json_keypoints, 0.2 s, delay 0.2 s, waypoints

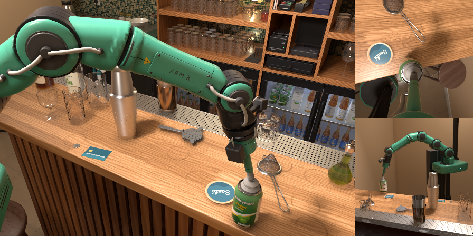R 3 -639 119, -2 -29 -96, -77 -61 20, 0. Camera -454 -335 631, 82 -21 -52, -25 -97 0
{"arm": {"points": [5.4, -604.3, 234.3, 10.3, -632.5, 117.4, -5.0, -644.7, 121.3]}}

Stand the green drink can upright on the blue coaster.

{"arm": {"points": [50.9, -593.8, 267.4, 55.7, -623.5, 150.8, 40.3, -635.6, 155.0]}}
